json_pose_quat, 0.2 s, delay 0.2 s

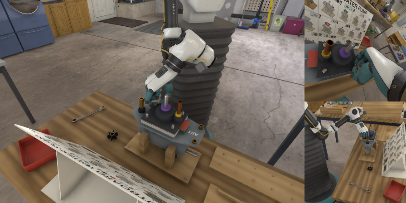R 443 -341 192, 0 0 -100, 16 -99 0, 2, tips 18 34 106, 19 58 108, 6 43 72, -10 41 65, -21 39 59. Base. Camera 891 -466 562, -77 18 -61, 22 98 1
{"arm": {"position": [0.443, -0.341, 0.192], "rotation": [0.001, 0.997, 0.081, 0.001], "gripper": 0.002, "thumb": [0.018, 0.034, 0.106], "index": [0.019, 0.058, 0.108], "middle": [0.006, 0.043, 0.072], "ring": [-0.010, 0.041, 0.065], "little": [-0.021, 0.039, 0.059]}, "base": [0.000, 0.000, 0.000]}

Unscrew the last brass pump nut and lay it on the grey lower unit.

{"arm": {"position": [0.444, -0.343, 0.192], "rotation": [0.003, 0.914, 0.406, 0.002], "gripper": 0.000, "thumb": [0.019, 0.042, 0.102], "index": [0.021, 0.049, 0.103], "middle": [0.006, 0.043, 0.069], "ring": [-0.010, 0.040, 0.062], "little": [-0.020, 0.039, 0.056]}}
